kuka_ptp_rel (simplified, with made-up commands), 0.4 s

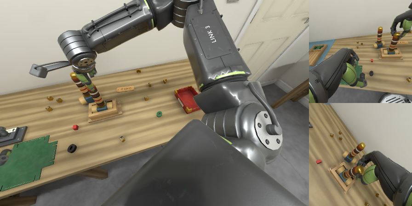R joints 117 28 -114 108 72 -66 85, 514 -74 202, 0 0 -100, 100 0 0, 23, tips 16 28 124, 25 66 125, 6 67 125, -10 42 56, -22 42 51. L joints 93 72 -77 136 75 -66 75, 403 175 236, 0 -39 -92, -100 1 -1, 29, tips 16 -16 107, 16 -77 108, 6 -44 74, -10 -40 66, -21 -39 59. Torso joints 387. Base. Head -41 53. Camera 77 -47 547, 45 -40 -80, -66 -75 0

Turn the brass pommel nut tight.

R: PTP_REL {A1 -0.77, A2 -13.08, A3 -0.39, A4 -11.15, A5 10.16, A6 -21.31, A7 32.52}
R: GRIP(7.8)
L: PTP_REL {A1 -0.12, A2 -0.10, A3 -0.10, A4 0.20, A5 -0.37, A6 0.00, A7 0.32}
L: GRIP(29.5)
SET_torso({t1 1.5})
